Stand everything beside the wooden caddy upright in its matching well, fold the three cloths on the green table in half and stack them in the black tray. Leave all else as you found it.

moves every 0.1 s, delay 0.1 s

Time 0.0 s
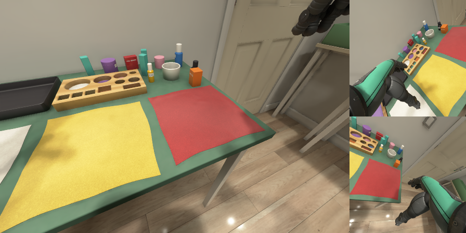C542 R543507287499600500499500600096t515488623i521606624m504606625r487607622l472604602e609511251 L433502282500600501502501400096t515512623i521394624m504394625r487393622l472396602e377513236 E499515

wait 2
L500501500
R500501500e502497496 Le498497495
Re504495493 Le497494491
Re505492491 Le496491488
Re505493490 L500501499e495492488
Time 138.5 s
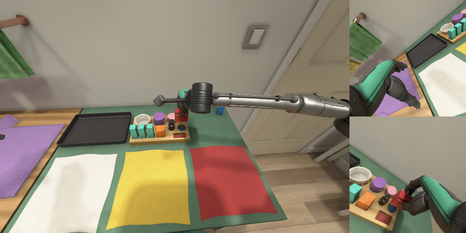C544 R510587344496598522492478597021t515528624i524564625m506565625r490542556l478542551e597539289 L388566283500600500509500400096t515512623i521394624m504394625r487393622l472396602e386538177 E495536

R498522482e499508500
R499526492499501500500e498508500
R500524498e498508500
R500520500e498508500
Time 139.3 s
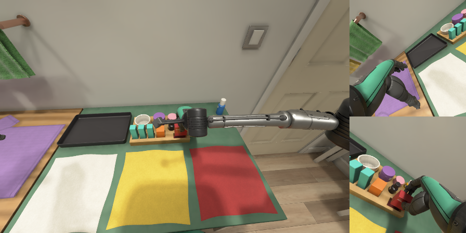C544 R510601339497598520493480598021t515528624i524564625m506565625r490542556l478542551e595544290 L388567283500600500509500400096t515512623i521394624m504394625r487393622l472396602e386538177 E495536

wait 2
R500500500
R500501500500500501500
R500502500
R500503500500500501500
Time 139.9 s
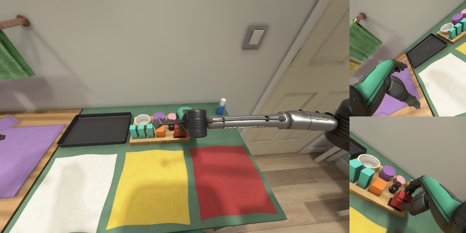C544 R510601339497598520493480598021t515528624i524564625m506565625r490542556l478542551e595544289 L388567283500600500509500400096t515512623i521394624m504394625r487393622l472396602e386538177 E495536

R500504500500500501500
R499505500
R500505500
R500505500
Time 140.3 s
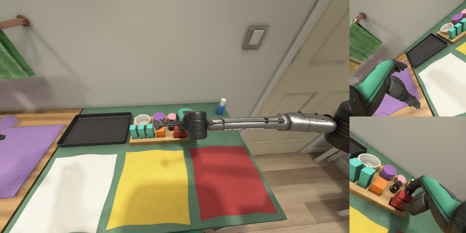C544 R509603339496598520493480598021t515528624i524564625m506565625r490542556l478542551e595545289 L388567283500600500509500400096t515512623i521394624m504394625r487393622l472396602e386538177 E495536

R500506500
R500506500
R500506500
R500505500
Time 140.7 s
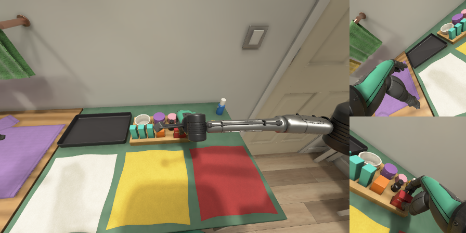C544 R509606339496598520493480598021t515528624i524564625m506565625r490542556l478542551e595547289 L388567283500600500509500400096t515512623i521394624m504394625r487393622l472396602e386538177 E495536

R500506500
R500506500
R500506500
R500505499
